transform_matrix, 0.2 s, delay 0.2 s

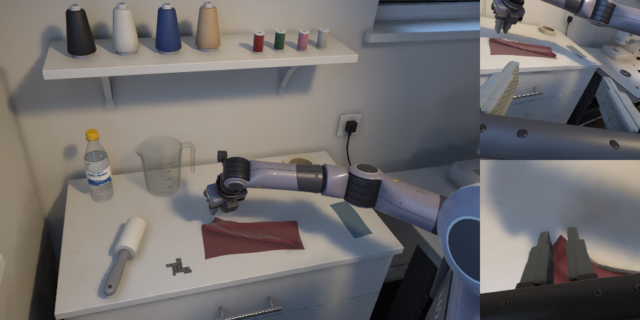R 678 -257 44, 39 -27 -88, -56 -83 1, 20. L 380 122 158, 19 -98 -7, -97 -20 13, 94. Camera 247 466 772, 38 -74 -56, -87 -49 5
right matrix: 0.730 -0.560 0.391 0.678 -0.489 -0.828 -0.274 -0.257 0.477 0.009 -0.879 0.044; gripper: 0.020
left matrix: 0.141 -0.971 0.193 0.380 -0.043 -0.201 -0.979 0.122 0.989 0.130 -0.070 0.158; gripper: 0.094

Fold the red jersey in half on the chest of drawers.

right matrix: 0.728 -0.560 0.396 0.679 -0.486 -0.829 -0.278 -0.254 0.484 0.011 -0.875 0.021; gripper: 0.017
